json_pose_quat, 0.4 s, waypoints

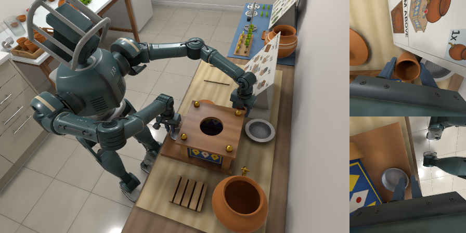R 338 116 65, 1 1 -100, -96 -28 -1, 16. L 581 383 89, 1 0 -100, 100 1 1, 58. Base. Camera 799 -334 955, -43 46 -78, 80 59 -9
{"right": {"position": [0.338, 0.116, 0.065], "rotation": [0.005, -0.800, 0.600, -0.001], "gripper": 0.016}, "left": {"position": [0.581, 0.383, 0.089], "rotation": [0.001, 0.702, 0.712, 0.004], "gripper": 0.058}, "base": [0.000, 0.000, 0.000]}

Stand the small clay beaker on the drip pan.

{"right": {"position": [0.318, 0.048, 0.112]}, "left": {"position": [0.575, 0.384, 0.198], "rotation": [0.002, 0.759, 0.651, 0.004], "gripper": 0.052}}
